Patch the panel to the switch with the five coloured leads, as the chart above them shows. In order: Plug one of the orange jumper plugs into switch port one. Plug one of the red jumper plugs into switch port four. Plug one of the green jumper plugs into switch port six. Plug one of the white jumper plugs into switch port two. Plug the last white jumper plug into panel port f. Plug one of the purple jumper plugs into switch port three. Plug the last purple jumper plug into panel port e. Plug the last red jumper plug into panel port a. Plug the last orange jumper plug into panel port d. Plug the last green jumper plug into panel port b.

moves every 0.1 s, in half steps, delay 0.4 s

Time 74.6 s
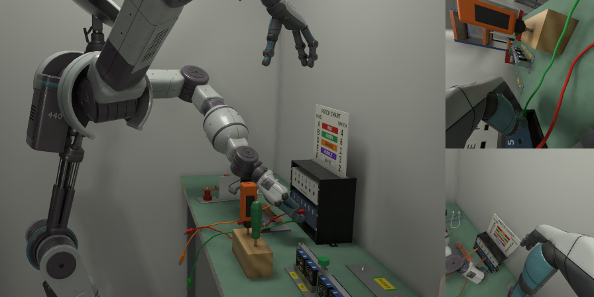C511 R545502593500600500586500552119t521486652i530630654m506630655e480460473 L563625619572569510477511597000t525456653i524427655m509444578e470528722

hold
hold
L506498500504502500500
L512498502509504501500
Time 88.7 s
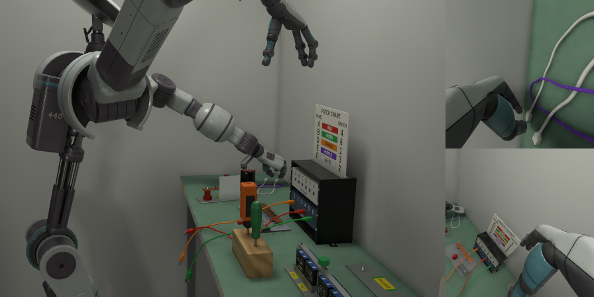C511 R545502593500600500586500552119t521486652i530630654m506630655e480460473 L564635795519569569403501525007t521462653i523422655m509446592e433537754

L499514498
L499512498
L498514501
L500512500
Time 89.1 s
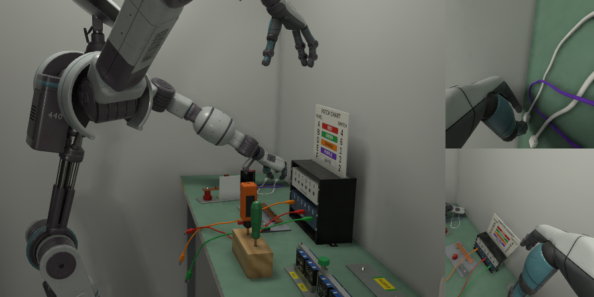C511 R545502593500600500586500552119t521486652i530630654m506630655e480460473 L565637795517569570402504520010t521464653i523420655m509446592e432542753

L500512500
L500500500
hold
Lt502500501
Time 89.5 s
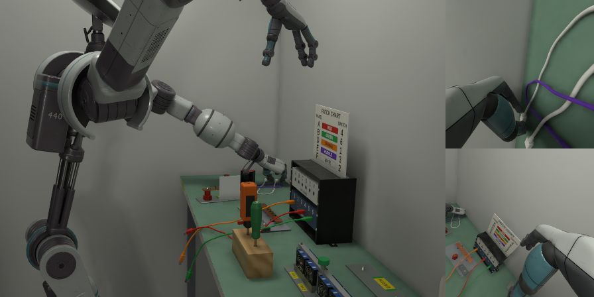C511 R545502593500600500586500552119t521486652i530630654m506630655e480460473 L565640795517569570402504520011t521464653i523420655m509446592e433544753

Lt501500501
hold
hold
L501502502499498498500t501497500i500502500
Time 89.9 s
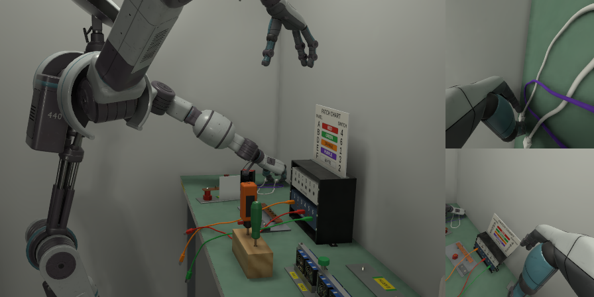C511 R545502593500600500586500552119t521486652i530630654m506630655e480460473 L564640795518569570402505520011t521464653i523420655m509446592e432545753

L501504502t501494500i500505500
Lt501493500
L500504500t501493500i500505500
Lt501494500i501506500
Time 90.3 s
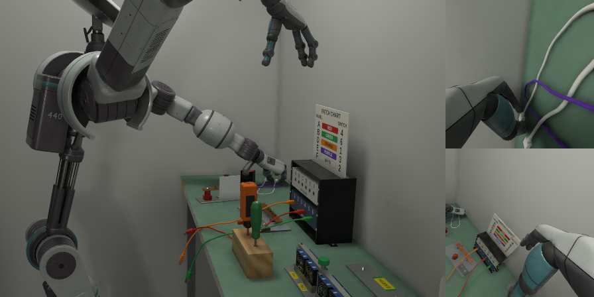C511 R545502593500600500586500552119t521486652i530630654m506630655e480460473 L565640795517569570402504520010t521464654i523420655m509446592e432544753

Lt501494500i501506500
Lt501498499i501503499
Lt502488496i502512496m500500498
L500500500t503478491i504522491m500501496
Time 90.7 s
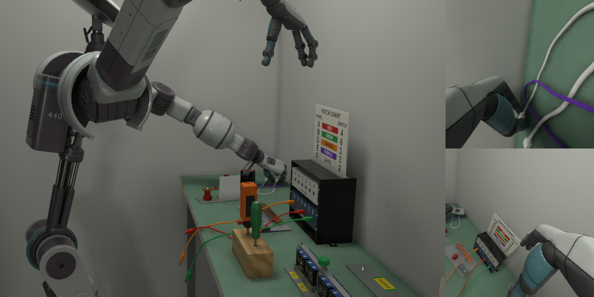C511 R545502593500600500586500552119t521486652i530630654m506630655e480460473 L565640795517569570402505519002t520457654i523424655m509446592e432545753

L500494500t503472489i505529488
L500484500m500500496
L500478500t503477491i502526489m500500496
L497476499t507475490i495527488m500500496
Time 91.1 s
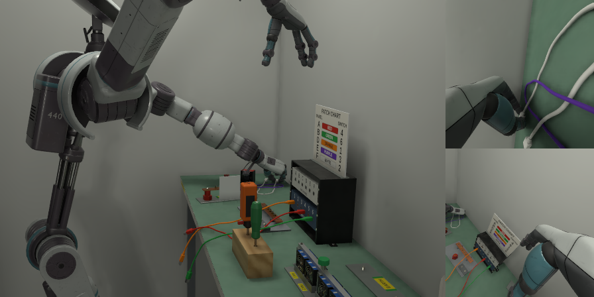C511 R545502593500600500586500552119t521486652i530630654m506630655e480460473 L565640795518569570402506519000t521455653i524425655m509446591e432545753

L501468502t512479492i495523489m500500496
L500470500t514484495i498516493m500500496
L499480498t515490498i497511496m500500496
L500490500i502510497m500500496
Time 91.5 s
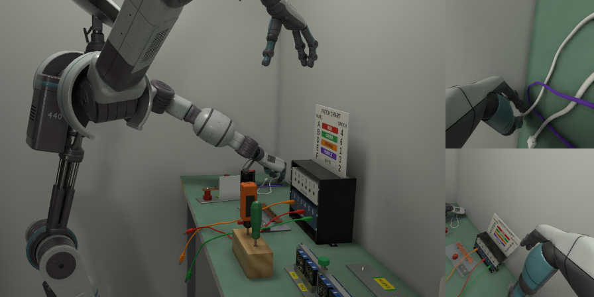C511 R545502593500600500586501552119t521486652i530630654m506630655e480460473 L565637795517569570402505519000t513451651i530429655m509446586e432543754

Lt509486496m500499497
Lt504486495
L500500500
hold
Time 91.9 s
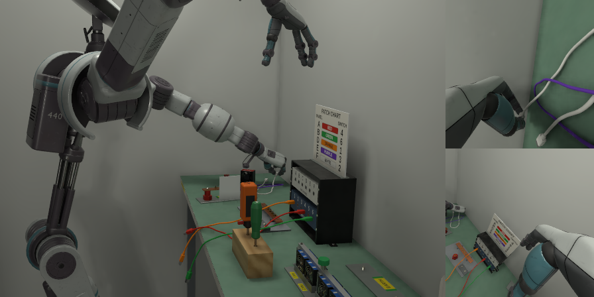C511 R545502593500600500586500552119t521486652i530630654m506630655e480460473 L565632795518569570402505519000t521455653i524427655m509446581e430539755

L500494500
L499484498t501487496i501513496m500499499
L498470494e495472504
L497456486500502500500e492460507
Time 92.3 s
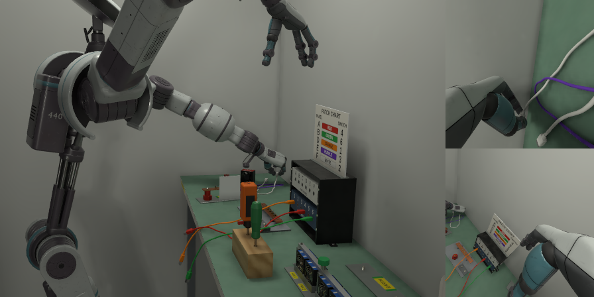C511 R545502593500600500586500552119t521486652i530630654m506630655e480460473 L565632795517569570402505519000t524455653i524426655m509445579e430539755

L493442473
L487432458499504503500
L485424441499506503500
L482420429498506501500t502484495i503516495e471438514
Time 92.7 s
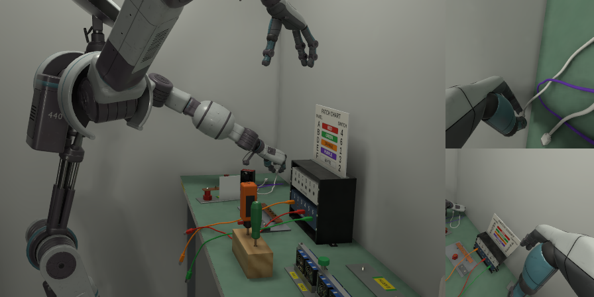C511 R545502593500600500586500552119t521486652i530630654m506630655e480460473 L564627794518569570402505519000t523455653i524426655m509444578e430537755

L479424422500506500500t502481494i503519493e472440511
L478426418501506502500t502479493i504521492
L475430417499508503500t503476491i504524490
L471438412499508503500t504474490i505526489
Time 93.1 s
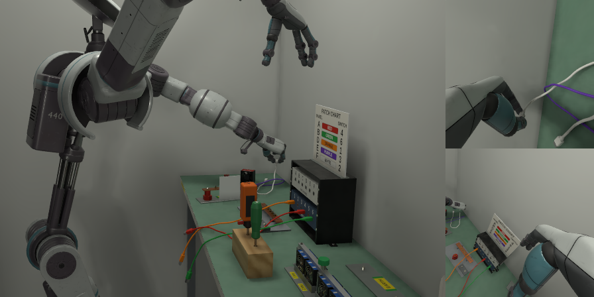C511 R545502593500600500586500552119t521486652i530630654m506630655e480460473 L562613785520569569403505523000t523455653i524426655m509444578e425526758

L466452410499510503500t504472489i505527489e474460504
L460466406499510503500e474470506
L452478403499510503500i498527488e474478506
L447492401499512503500t510478491i490525488e475490508
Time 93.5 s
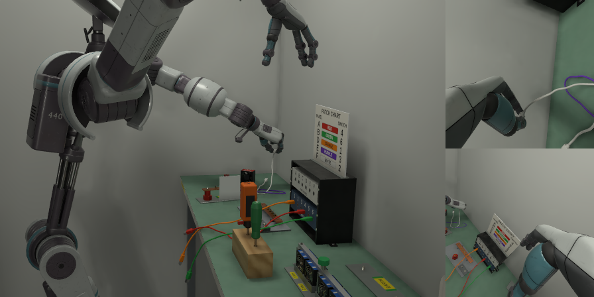C511 R545502593500600500586500552119t521486652i530630654m506630655e480460473 L558599768523569568404505528000t522455653i524427655m509444578e419515760

L447490401499512503500t510480492i491521490e476488505
L446494399499512503500i500526488e483492505
L444496398499512503500e486494503
L444498398499512503500t512475491i500525489e493496503
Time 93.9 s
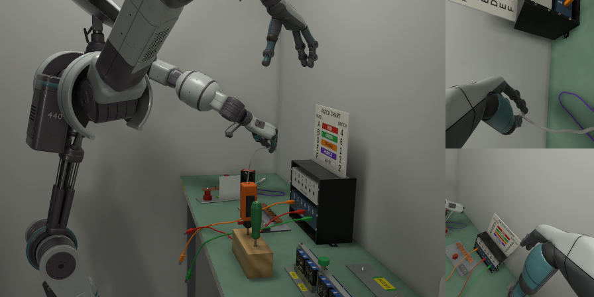C511 R545503593499600500586501552119t521486652i530630654m506630655e480460473 L549593749527570567406503535000t512447650i533429655m509444578e414509761

L446494399499512503500e496492500
L446496399499512503500e504494499
L446494399499512503500e507494497
L444500399499512503500e515498494
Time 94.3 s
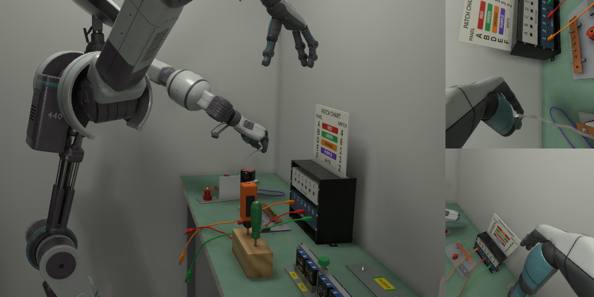C511 R545502593500600500586501552119t521486652i530630654m506630655e480460473 L538591728532570564410503543000t511452651i525429654m509444578e409508763

L447492401501512502500e519494493
L447492401501514502500t513481493i495522490e524492490
L451498399499514503500t513483495i495519492e535496486
L461494397499514503500t513487497i496516494e546494481
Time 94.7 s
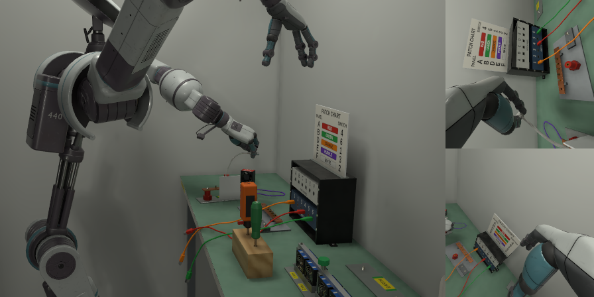C511 R545503593500600500586501552119t521486652i530630654m506630655e480460473 L527591707537571560414502550000t511448650i533431655m509444578e409507763

L476490398499514503500t514487497i501514495e559490474
L490492396500516504500t512488497i500512496e571488467
L508492396499518503500t510485496i501514495e580486457
L522488394501520502500t507485496i501512496e584482451
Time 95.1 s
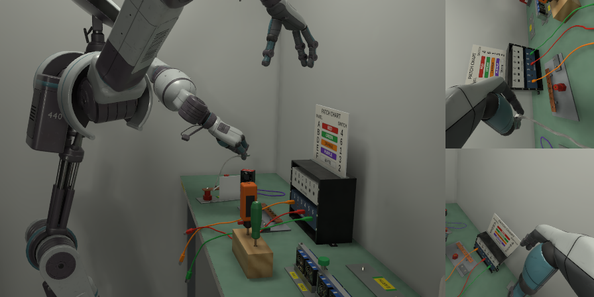C511 R545502593500600500586501552119t521486652i530630654m506630655e480460473 L517589687542571557419501558000t509451651i526429655m509444578e414506761

L531490395501522502500t506485496e584482447
L535488393500522504500e581482444
L536492402499522503500t506484495i502514495e571486446
L537498414501524502500t506484495e557490453
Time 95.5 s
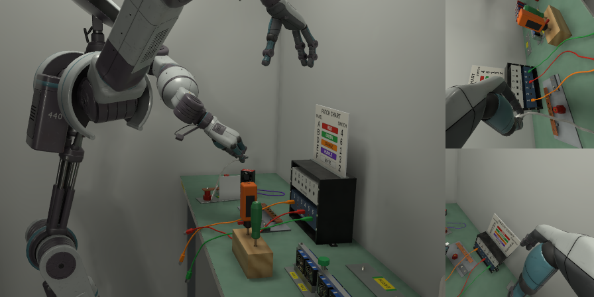C511 R545502593500600499586500552119t521486652i530630654m506630655e480460473 L517587666547572552426500567000t513454653i525428655m509444578e428504754

L536514440501526502500t505481494i502517494e537502470
L539532467499528503500t506479493i502520492e517514489
L541550501499528503500t507477492i503522491
L543564526500532504500t509475491i504525490
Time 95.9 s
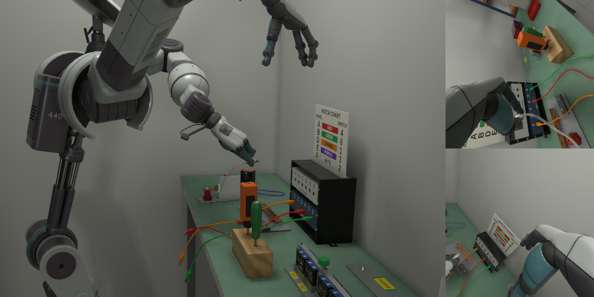C511 R545502593500600499586500552119t521486652i530630654m506630655e480460473 L524585645553572545437498578000t512453652i525428655m509444578e445500743

L543576543500534504500t510473490i504526489
L544578551501534502500i501523489
L542578552501532502500t517477492i498522489e493514509
L543576547501530504500m500500501
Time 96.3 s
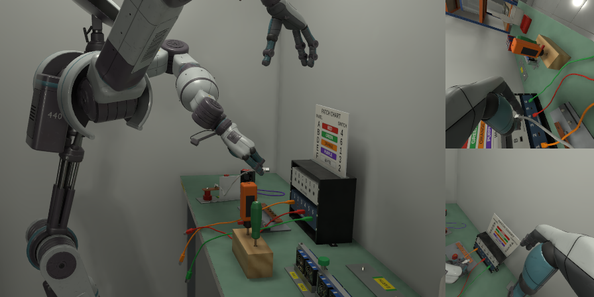C511 R545502593500600500586500552119t521486652i530630654m506630655e479460473 L533593638559573535453496588000t508452651i526430655m509444578e450502739

L544566540501526504500t518489498i500502500
L543558532501520502500t511491497i500500501
L540546525501514502500t508515507i496478510m500503515
L525528514t508512507i496482509
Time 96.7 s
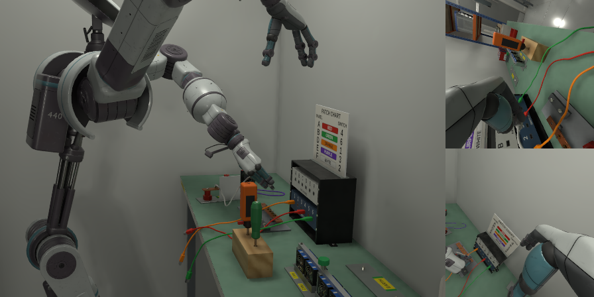C511 R545502594500600500586500552119t521486652i530630654m506630655e480460473 L541608647564574521475494597000t512436646i529452645m509443578e448507742

Lt508511506i497485508
Lt510501502i499494503m500500503
Lt510491497i501504498m500500497
Lt509500501i500496502
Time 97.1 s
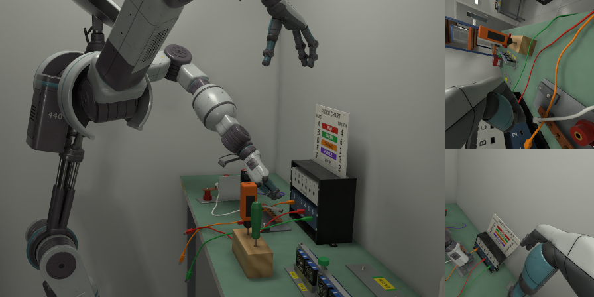C511 R545502593500600500586500552119t521486652i530630654m506630655e480460473 L550620653565575513488493599000t513439648i528449648m509446584e452508739

Lt508505503i500490505m500500496
Lt507506503i500489505m500500496
Lt507509503i500488504e497506503
Lt506509503m500501500e493516509
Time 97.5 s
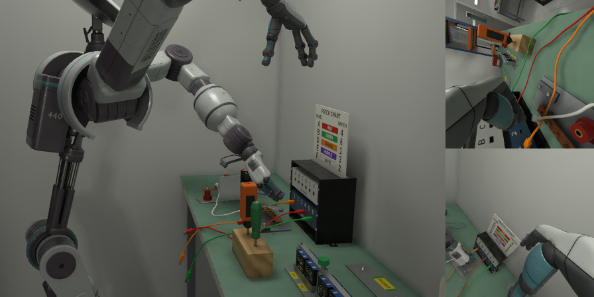C511 R545502593500600500586500552119t521486652i530630654m506630655e480460473 L550620653565575514488493599000t513439649i528449649m509445589e453508738

Li500488504m500501503e489524515
Lt505504501i501492503m500501502e489530515
Lm500501500e487534516
Lt504504501i501493503m500500498e485536517
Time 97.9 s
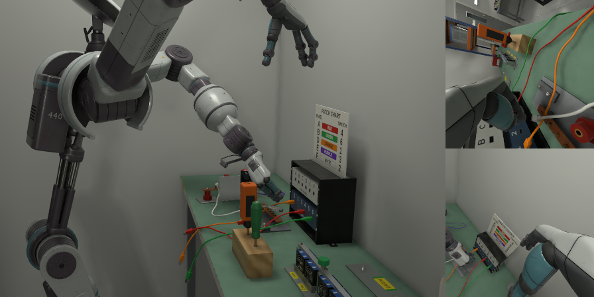C511 R545502593500600500586500552119t521486652i530630654m506630655e480460473 L550620653565575514488492599000t513441649i528446651m509445586e452508738

Lt504505502i502492503e484542519
L499500498e482548520
Lt503505502i501494502e478556520
L502498499m500500501e475560519
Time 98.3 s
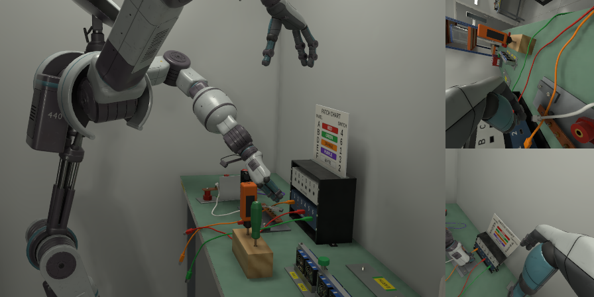C511 R545502593500600500585500552119t521486652i530630654m506630655e480460473 L550620653565575514488492599000t513441649i529445652m509446588e450513741

Le475568519
Lm500500502e473576518
L499502498t502499500i501501500m500500501e472582516
Lt502489496i502512496m500500499e468582513
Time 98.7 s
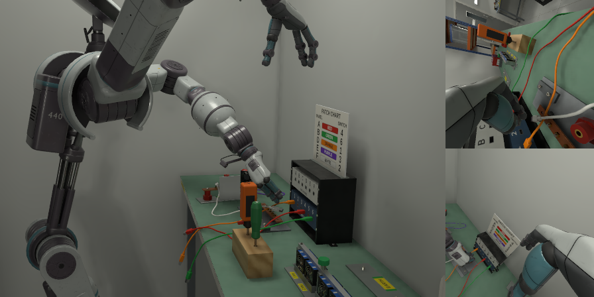C511 R545502593500600500585500552119t521486652i530630654m506630655e480460473 L550620653565575514488492599000t514444649i530441654m509446586e447522745

Lt503479491i502523490m500500497e471590507
Lm500500496e468592502
Lt503495498i503504498m500500496e469592497
Lt504501501i505496502m500500496e470592490
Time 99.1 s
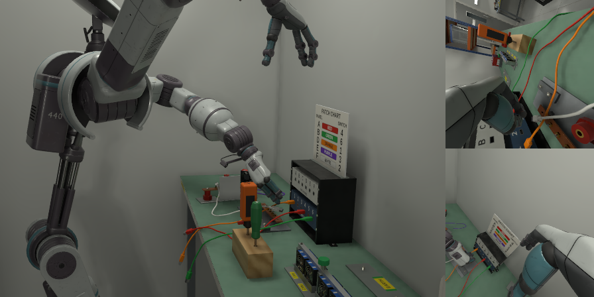C511 R545502593500600500586500552119t521486652i530630654m506630655e480460473 L550620653565575514488492599000t516446650i531437655m509446588e441536748

L501500497t504506503i505490504e471594486
Lt502508503i501489504m500500496e474582484
L500500500m500500501
Lm500500504
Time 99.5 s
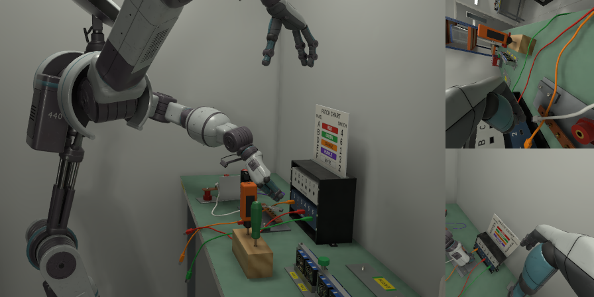C511 R545502593500600500586500552119t521486652i530630654m506630655e480460473 L550620653565575514488492599000t513439647i529448651m509445584e436554749

Lt501502501
Li500497501m500500503
Lt501500500
Lt502494498i501504499
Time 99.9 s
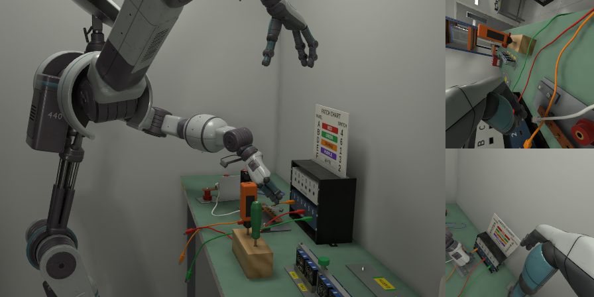C511 R545502593500600500586500552119t521486652i530630654m506630655e480460473 L550620653565575514488492599000t515445650i531440654m509445582e431569746

L502502499503504501500t502496499i501503499m500500501
L501504497509510501500t502505501i500497501m500501504
L501506497514518503500t501516502i498485503m500500506
L501510497519522505500t501519502i496480503m500500506
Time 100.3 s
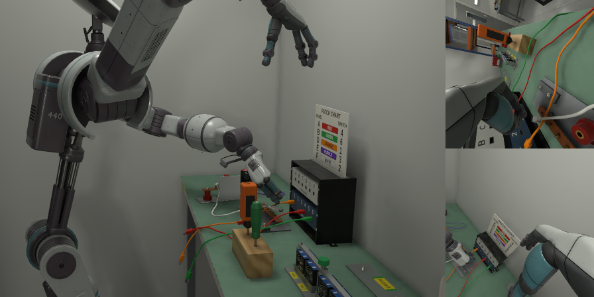C511 R545502593500600500586500552119t521486652i530630654m506630655e480460473 L550620653565575514488492599000t515446650i531438655m509445586e431569746

L504510499524526506500t501514501i495481502
L503512497524526506500t502506501i497488500
L503510497524526506500i498493499
L501512497524526506500t502500501i498498498
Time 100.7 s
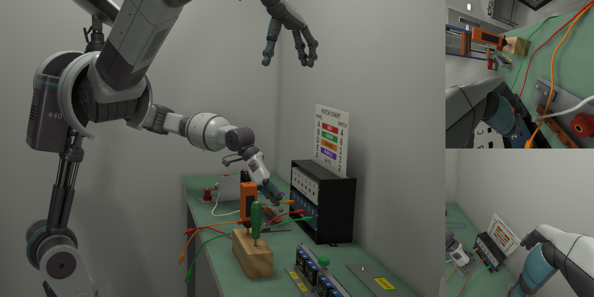C511 R545502593500600500586500552119t521486652i530630654m506630655e480460473 L550621653565575514496485599000t516453651i531433656m509446590e433566746

L502510499524526506500t502500501
L501510497524524506500i498501499
L504508499524522506500
L503510497519520505500t501500500
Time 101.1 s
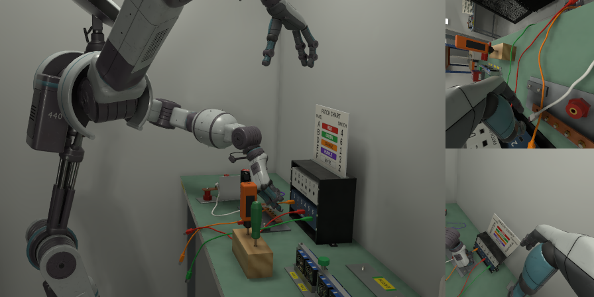C511 R545502593500600499586500552119t521486652i530630654m506630655e480460473 L551623652565574514515469594009t518463652i527421657m509446593e440560744

L502506499514514503500i499500499
hold
Lt501500500
Li499500500
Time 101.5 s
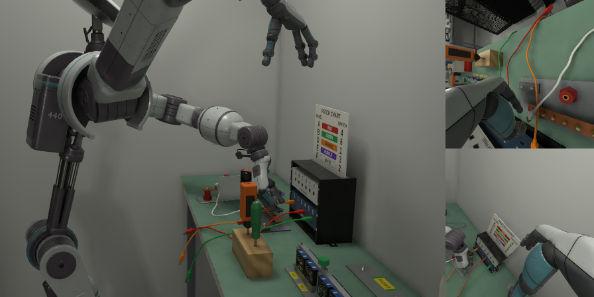C511 R545502593500600500586500552119t521486652i530630654m506630655e480460473 L552625652565574515531455584009t520463653i525422656m509446593e447555740

hold
Lt501499500
L501504504501500502500t501497499i500503499
L501508508t500499500i500501500
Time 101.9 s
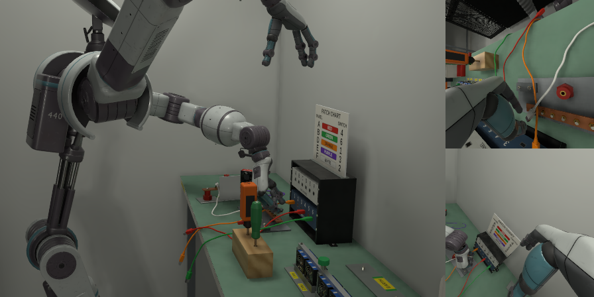C511 R545502593500600500586500552119t521486652i530630654m506630655e480460473 L552626652565574516535452580009t520463653i524422655m509446593e450553739

L500510511t500498500i500503500
L500512511t501494499i501506499m500500497
L497512510t500501500i500499500m499500500
L497512508t500502501m500500501
L494508507
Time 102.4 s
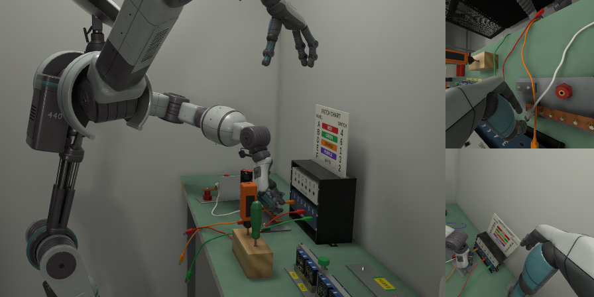C511 R545502593500600500586500552119t521486652i530630654m506630655e480460473 L552626653565575516536452580006t521461652i524423654m509446593e450553739

L493504505
L493502503
L494500502
hold
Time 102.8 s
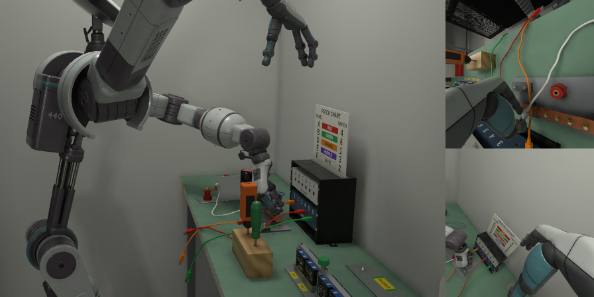C511 R545502593500600500586500552119t521486652i530630654m506630655e480460473 L551629655565575516536452580005t521460653i524424654m508446592e449555739

hold
hold
L499502503501500502500t500498499
L497502503501502504500t500494499i500503500
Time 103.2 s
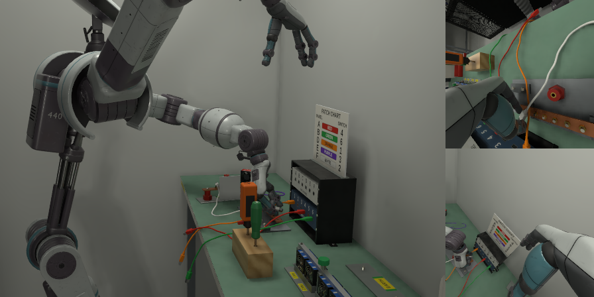C511 R545502593500600500586500552119t521486652i530630654m506630655e480460473 L550629656565575516536452580007t521462654i524422655m509446593e447555740

L497500503502502506500t500494500i500504500
L499500503
Lt500499500
Lt501491497i502511497m500500498
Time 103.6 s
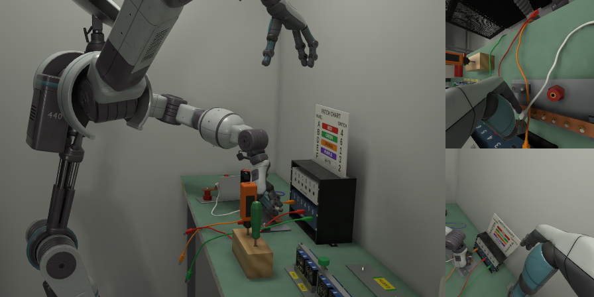C511 R545502593500600500586500552119t521486652i530630654m506630655e480460473 L550629656564575516536452580007t521462653i524422655m509446593e447555740

Lt503480493i504521493m500501496
Lt503472489i505528488
L499496498m500500496
L499492498m500500496
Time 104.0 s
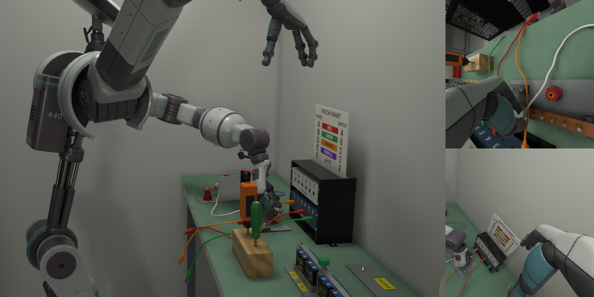C511 R545502593500600500586500552119t521486652i530630654m506630655e480460473 L550630656563576516538452579001t521457654i524425655m509446593e448554740

L501486497498500501500t506477491m500500496
L503484497496496501500i497525489m500500496
L507486495491488499500
L509490496486480497500m500500496
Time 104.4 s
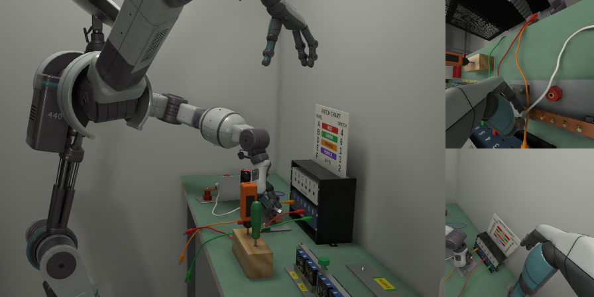C511 R545502593500600500586500552119t521486652i530630654m506630655e480460473 L549629656563576516538452579000t518453652i531428655m509446589e448554740

L512494497481474495500
L513494499479470496500t509478492m500500496
L514494498478470494500e480518510
L514494498478470494500
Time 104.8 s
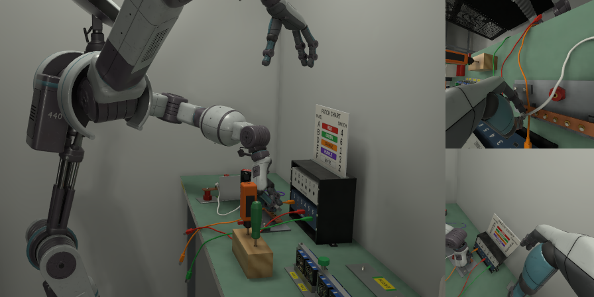C511 R545502593500600500586500552119t521486652i530630654m506630655e480460473 L550626656562577516535455582000t516451651i533429655m509446584e448554740

L516496498478470494500t510478492m500498499
L519498499478470494500
L519504499478470494500
L521502498478472494500
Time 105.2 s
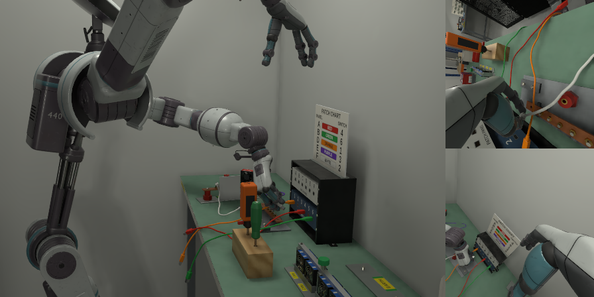C511 R545502593500600500586500552119t521486652i530630654m506630655e480460473 L553625655561577518516466593000t515451651i533429655m509446580e444558742

L516504498483476494500
L513500499488482496500
L506502500493490499500
hold
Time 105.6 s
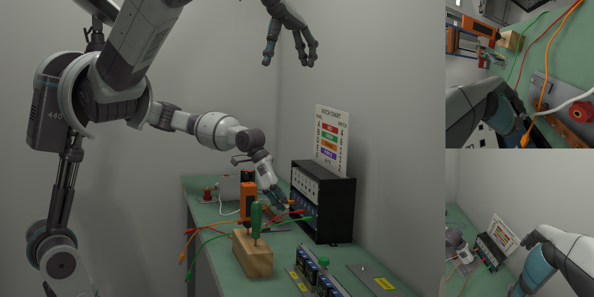C511 R545502593500600500586500552119t521486652i530630654m506630655e480460473 L556625655560578519495481598000t516451651i533429655m509444579e441564742

L499502498499500498500
hold
L500500500
Lt510482494i495521491
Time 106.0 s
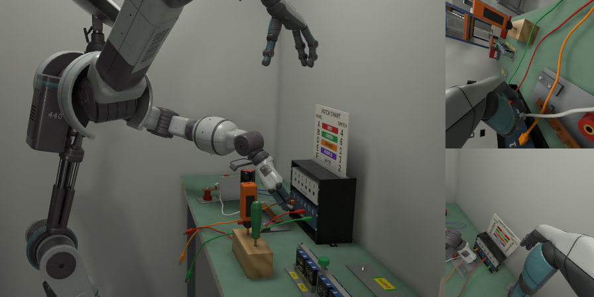C511 R545502593500600500586500552119t521486652i530630654m506630655e480460473 L559625655559579519481491598000t516451651i533429655m509444579e439569741

Lt511485495i495518492
Lt510486496i496517494
Lt509486495i501516494
Lt506486496i502514495
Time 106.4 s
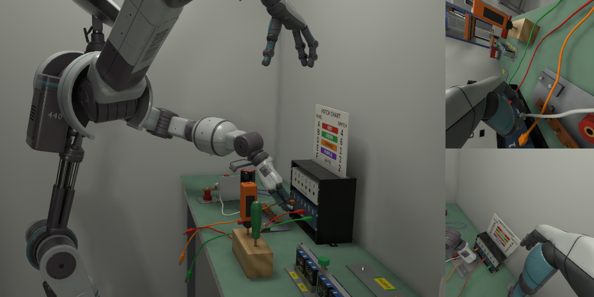C511 R545502593500600500586500552119t521486652i530630654m506630655e480460473 L559625655560578519481491598000t516451651i533429655m509444579e438570741

Lt504487496
Lt502487496i502513495
Li502513496
Lt502487496i502512496
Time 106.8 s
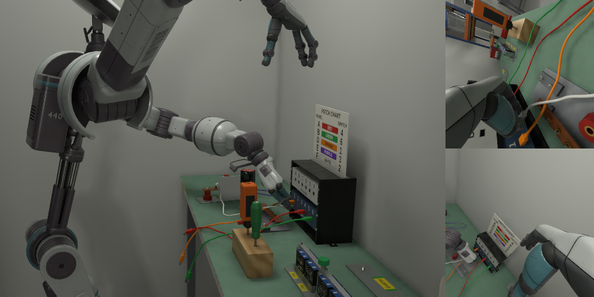C511 R545502593500600500586500552119t521486652i530630654m506630655e480460473 L559625655560578519481491598000t519455653i524427655m509444579e438570741

Lt502488496
hold
Lt501488497
hold
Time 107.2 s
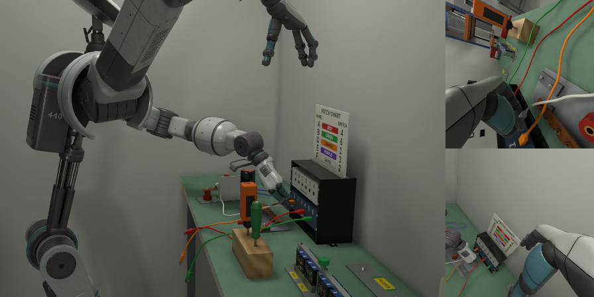C511 R545502593500600500586500552119t521486652i530630654m506630655e480460473 L559625655560578519481491598000t519456653i524427655m509444579e438570741

L501500502497498499500
L503498501493494499500
L503498503488492498500
L503498503488492496500t502489496
